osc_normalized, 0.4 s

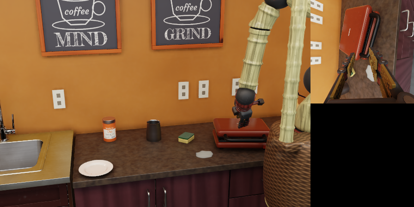R 443 63 1114, 65 -38 -66, -72 -2 -70, 39. Camera -874 947 1664, 91 -30 -29, -32 -95 -2

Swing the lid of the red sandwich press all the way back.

[0.156, -0.284, -0.383, 0.196, 0.054, -0.329, 0.41]
